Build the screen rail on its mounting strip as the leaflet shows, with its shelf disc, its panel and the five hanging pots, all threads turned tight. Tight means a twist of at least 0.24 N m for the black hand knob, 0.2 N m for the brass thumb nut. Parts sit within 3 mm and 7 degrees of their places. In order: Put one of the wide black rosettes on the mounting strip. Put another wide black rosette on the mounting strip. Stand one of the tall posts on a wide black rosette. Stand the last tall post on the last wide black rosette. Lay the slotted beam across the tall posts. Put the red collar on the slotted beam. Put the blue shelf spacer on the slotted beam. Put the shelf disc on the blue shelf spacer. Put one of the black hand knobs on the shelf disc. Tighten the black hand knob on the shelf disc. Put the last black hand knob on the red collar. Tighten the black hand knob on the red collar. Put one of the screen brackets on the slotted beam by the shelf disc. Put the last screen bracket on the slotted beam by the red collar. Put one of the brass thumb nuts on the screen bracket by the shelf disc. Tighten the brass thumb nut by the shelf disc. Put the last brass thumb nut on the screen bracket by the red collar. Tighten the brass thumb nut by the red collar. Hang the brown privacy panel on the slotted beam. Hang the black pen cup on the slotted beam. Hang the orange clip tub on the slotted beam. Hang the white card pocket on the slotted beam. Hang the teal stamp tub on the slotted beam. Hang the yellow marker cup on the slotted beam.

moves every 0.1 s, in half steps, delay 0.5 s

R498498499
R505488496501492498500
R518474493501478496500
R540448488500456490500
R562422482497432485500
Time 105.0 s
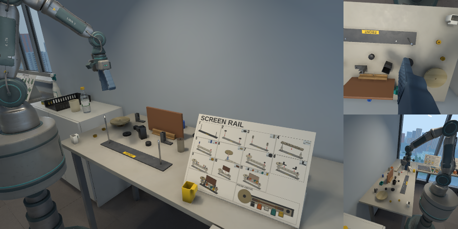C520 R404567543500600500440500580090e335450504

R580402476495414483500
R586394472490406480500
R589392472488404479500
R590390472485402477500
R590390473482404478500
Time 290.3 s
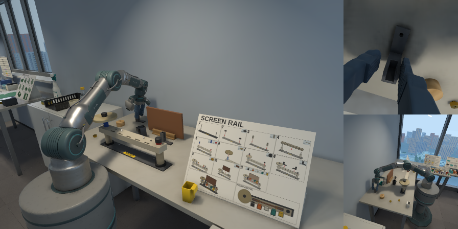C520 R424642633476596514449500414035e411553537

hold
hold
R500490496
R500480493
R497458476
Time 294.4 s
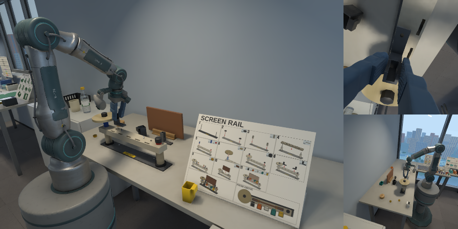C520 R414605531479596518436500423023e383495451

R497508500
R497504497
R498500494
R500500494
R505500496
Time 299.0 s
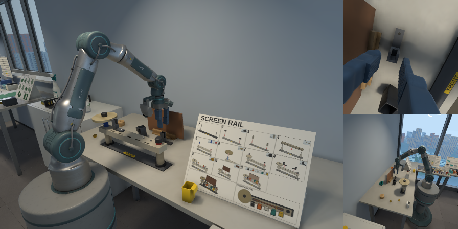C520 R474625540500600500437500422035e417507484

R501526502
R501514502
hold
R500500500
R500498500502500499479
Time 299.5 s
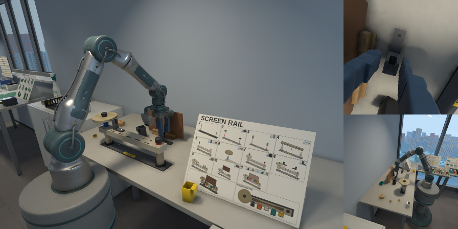C520 R474639541500600500437500422035e421511489

hold
R499498498500500500500
hold
hold
hold
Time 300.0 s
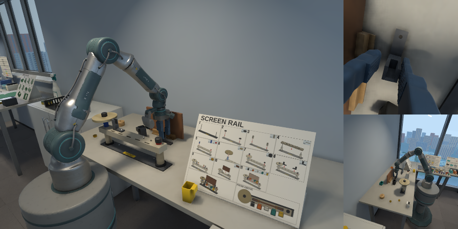C520 R474642541501600500437500422035e423513491

R499488498
R498476494500506500500
R496454485500524500500
R495434473500548500500
R493414460500576500500
R489406448500596500500
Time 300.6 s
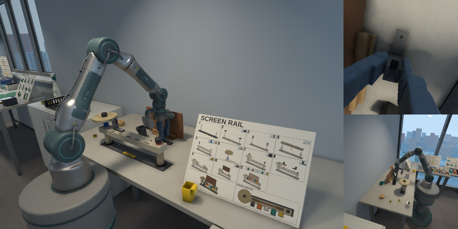C520 R474642541500600500437500422023e423513491

R488402443500606500500
R489404442500608500500
R490408443500608500500
R489416442500608500500
R488434441498608500500
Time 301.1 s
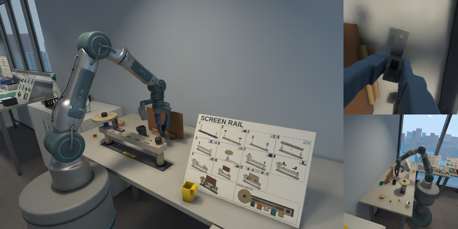C520 R473627535501600500411501454023e417507483

R487452443498608501500
R488470443498608501500
R488478443500608500500
R487484443500608500500
R487486443500610500500
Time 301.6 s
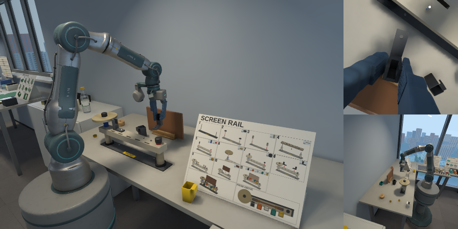C520 R470604520501600501412501547023e404499467

R487492442498608500500
R488500446498604500500
R489520455498586500500
R491536467500564500500
R495540480499536498500
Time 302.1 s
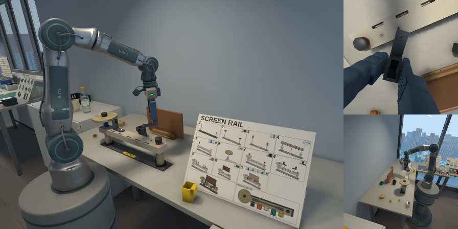C520 R467598506500600500490500599023e395496458

R497528492499516498500
R497514497
hold
hold
R497496500
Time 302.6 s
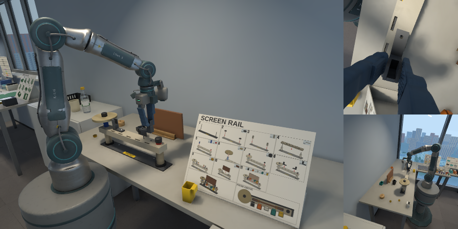C520 R465602494500600500561500579023e390495454

hold
hold
R499502498
R500506500
R500508500
R497506500
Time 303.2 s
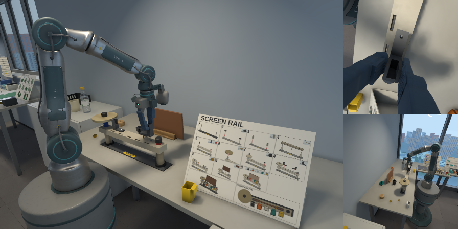C520 R465605494500600500564500577023e391495454

R499508498
R500508497
R500506500
R497502503
hold
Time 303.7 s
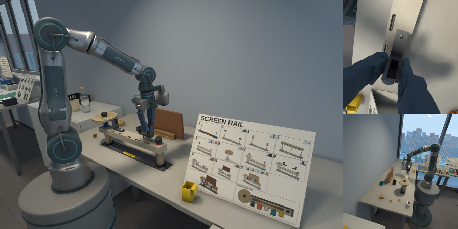C520 R465607494500600499564500577023e392495455

R494500499
hold
R496500495
R497502497
R500506500
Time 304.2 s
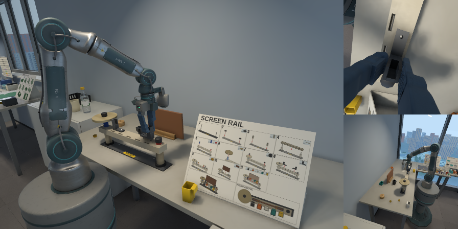C520 R465609494500600499564500577023e393496455

hold
R500500500
hold
hold
R499500498
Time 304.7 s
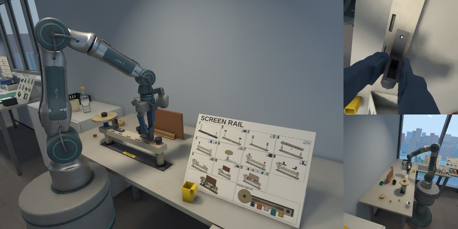C520 R465610494500600500564500577023e393496455

R499504498
R497508500
R497508500500500500510
R498498501500500500509
R500486500
R500464503500498500500
R495446504500496500500
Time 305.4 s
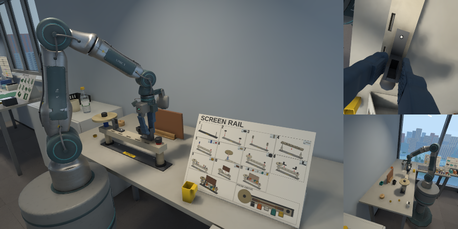C520 R465612494500600500564500577023e394496456

R481432515500482500500
R461434529500462500505
R434448549498434501500
R411468565498410501500
R399480577499398503500
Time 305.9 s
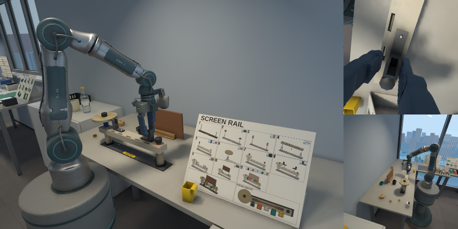C520 R465610494500600499563500577032e393496456

R394486579499394504500
R395490579498392504500
R393490579499392504500
R393490580500392506500
R393490579501392507500
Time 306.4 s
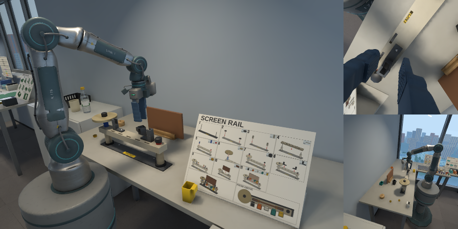C520 R451595506501600498515501599037e382495450

R394490580499392507500
R392490580501394507500
R393494580499394507500
R394496579500392508500
R393500581499392508500
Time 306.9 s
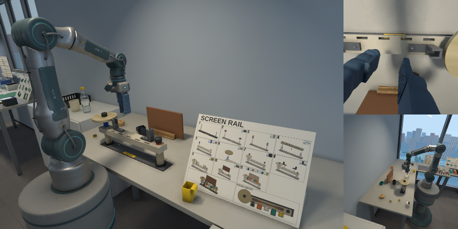C520 R424593527501600496428503569037e383495450

R394506580499392508500
R396518578500394508500
R400534575500398509500
R412562566500412510500
R427588554501428507500
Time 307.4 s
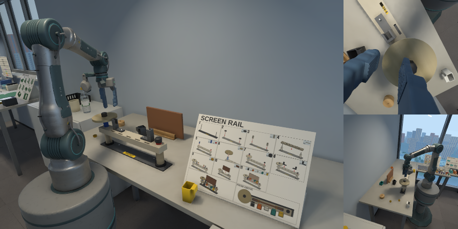C520 R399591546501600495400501490037e384495460

R446612538502444506500
R459626529502458504500
R470630522501470504500
R477620515501476504500
R487588507
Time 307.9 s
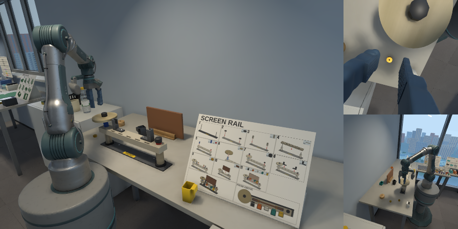C520 R374598565500600494446495416037e380500480

R494554501502494502500
R498524498
hold
hold
hold
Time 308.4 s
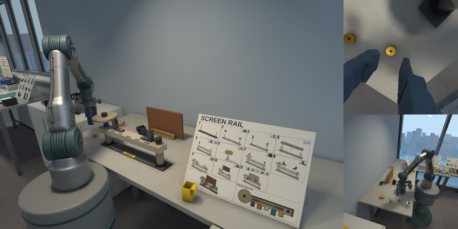C520 R363629573499600493481493402037e375509500

R502510498
R502524498
R500542498
R500552500
R500548500
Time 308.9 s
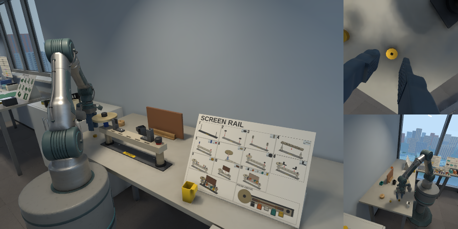C520 R362636574499600494484494402037e374511504

R502534502
R500518502
R500508500500500500500
hold
hold
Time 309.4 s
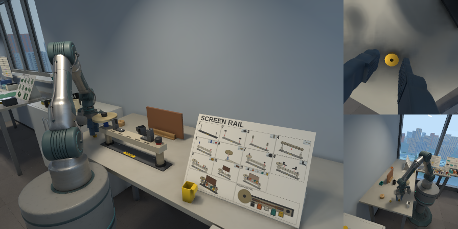C520 R362646574499600493484493402037e373514509

R500498498500500500479
hold
hold
hold
hold
hold
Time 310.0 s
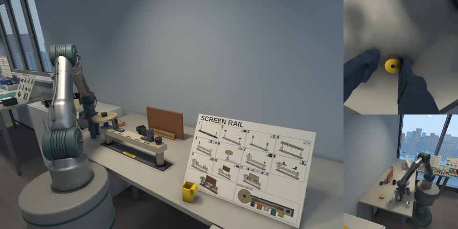C520 R363650575499600493484493402037e373517512

R500490498
R502478498
R508450497
R513420496
R523392494
R529376491500498500500
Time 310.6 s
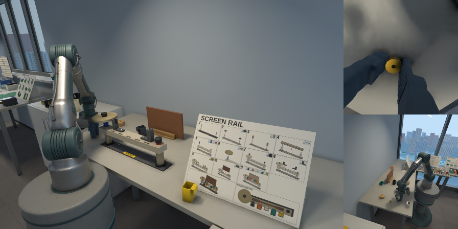C520 R363650575499600493484493402025e373517512

R533366490
R535366490500498498500
R538372487500498498500
R548382484498496498500
R573406474498496500500
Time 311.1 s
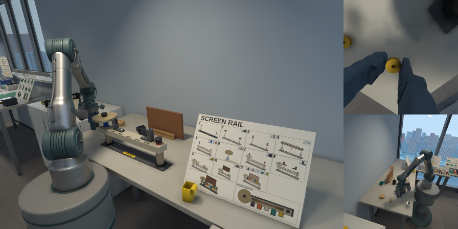C520 R366632574499600494484494402025e375511504

R593434463500494500500
R609458447500492500500
R612472434500492498500
R609486418500492498500
R599498405500492496500
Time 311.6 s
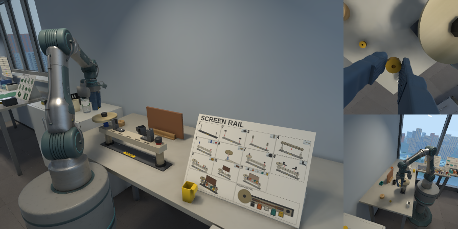C520 R377600571499600494487494401025e380502487

R587512394498492496500
R576524390498492498500
R563540392498492498500
R553556399500494498500
R535574423498496498500
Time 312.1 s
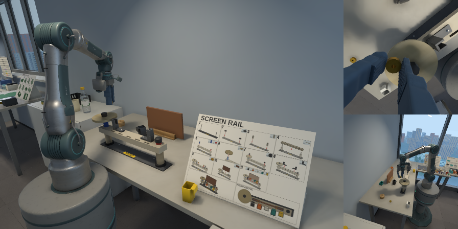C520 R407592553499600494494494400025e387497469

R521580449498496498500
R509564476
R502538490
R500514496
hold
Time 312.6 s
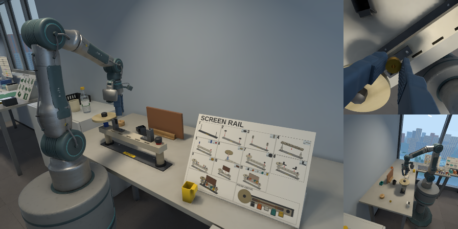C520 R422603528499600494499494400025e385495456

hold
hold
R496502496
R492506492
R490510490
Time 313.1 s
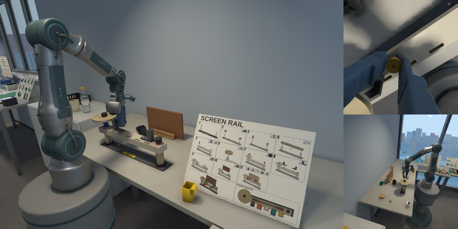C520 R424613525500600493501493400025e387495459

R490512488
R492514492500500502500
R494514496
R498510498
R498506498500508500500
R494502500500550500500
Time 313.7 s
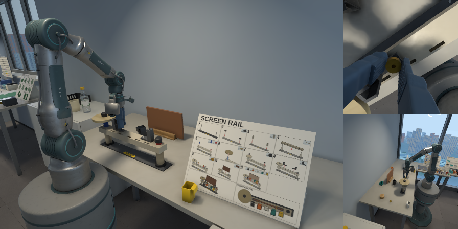C520 R422615524500600493500493400025e387495459

R488502502500594500500
R486502504500618500500
R487502507500624500500
R489502509500624500500
R493502510500624500500
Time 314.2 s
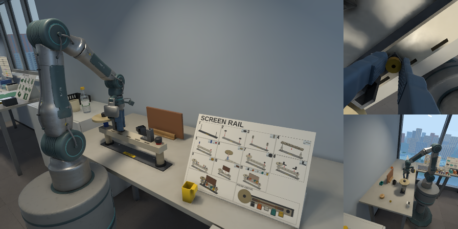C520 R421618523499600493496493400025e387496460

R495502511500624500500
R498502512500624500500
R502502512502624500500
R505502512502624502500
R507502510501624502500
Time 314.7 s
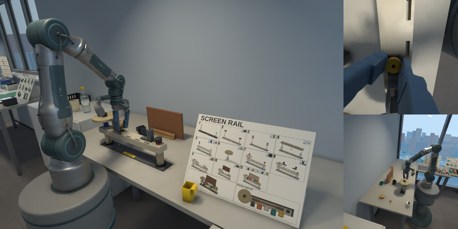C520 R419618525494600497412494454025e387495460

R508502507501624502500
R510502505500624500500
R513502502501624498500
R513502499503624499500
R513502496502624498500
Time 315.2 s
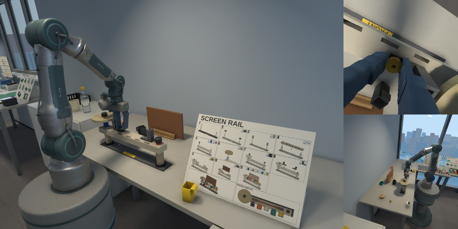C520 R419618528495600504419494558024e387495459

R512500493502624500500
R510496491502624499500
R508494489500624500500
R505490488499616498500
R502488491500576497500
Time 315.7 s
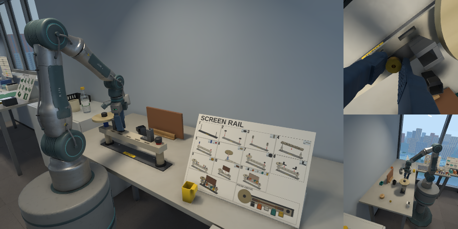C520 R423618529502600507514493599024e387495458

R500490496501530498500
hold
hold
R501494498
R500498500500492500510
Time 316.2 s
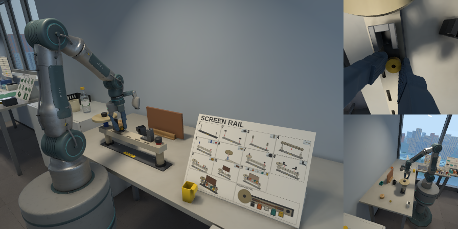C520 R425618527507600501594493534024e386495458

R498498506500452500508
R498498512502406501500
R494498513504382497500
R487498510508378496500
R482498507510380496500
R481498503512386498500
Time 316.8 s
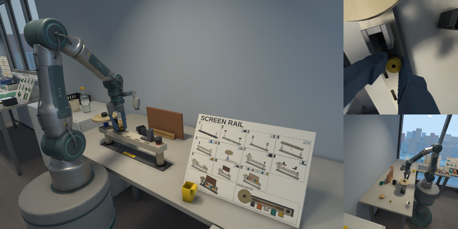C520 R425617527507600502593493536024e386495458

R484496501513390500500
R483496496510392503500
R482498494508388503500
R482498491503382503500
R485498485502378501500
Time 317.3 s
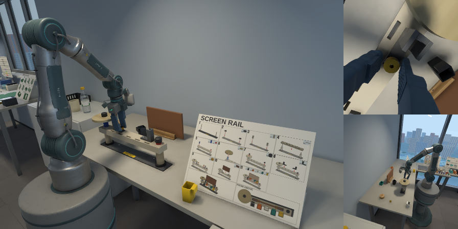C520 R423617530504599511527488596032e386495456

R489498483500376500500
R493498480500376500500
R496498478498378501500
R501498477498378500500
R504498480500378500500
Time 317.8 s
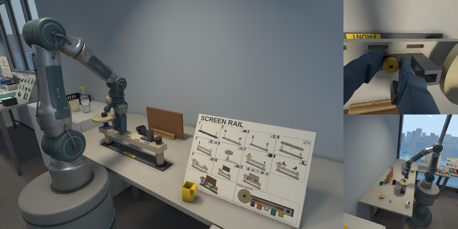C520 R419617530488598515435481573032e387495457

R508498481500376500500
R512498484500376500500
R516498490500378500500
R516498495500378500500
R511498499500430500482
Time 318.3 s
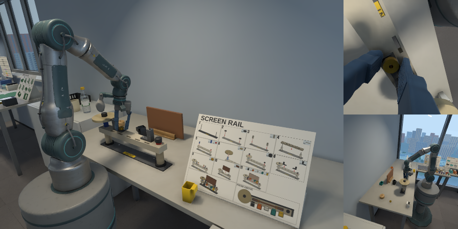C520 R418617525482598493408481465032e390496464

R496498501498524500500
R488498504500596500500
R484498504500622500500
R486498507499624498500
R489498509500624500500
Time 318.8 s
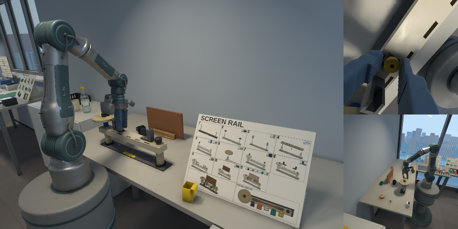C520 R421617522497598481488481403032e390496466

R491498511500626500500
R494498513500626500500
R497498514500624502500
R500498512500624502500
R502498512500624500500
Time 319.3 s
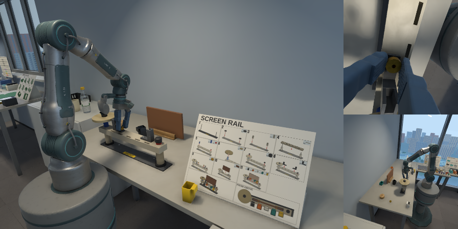C520 R419617524485598488425481436024e391496465

R507498510500624500500
R509498508501622502500
R510498506502618501500
R510500503500612500500
R510498501500608500500
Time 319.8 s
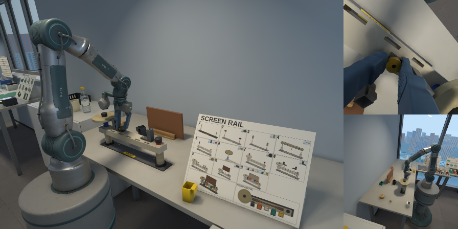C520 R419617528483598508409481538024e389496459

R510498499502604500500
R510498497502604500500
R509498495502604499500
R509498491502604499500
R507498490502606499500
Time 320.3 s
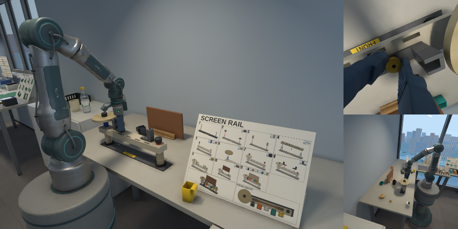C520 R422617530498598519488481598024e384495453

R505498491501582499510
R501498503501506498508
R499500513503434499500
R493500514502400501500
R489498509500396500500
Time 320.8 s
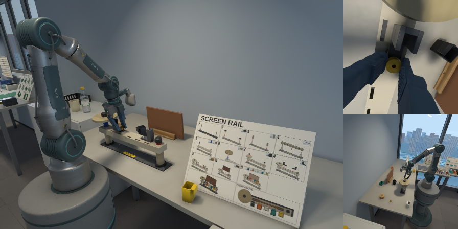C520 R424617529514598513571481568024e384495452

R486496506501396499500
R485496503502396499500
R483498501500396500500
R484498500500392502500
R482498495500388502500
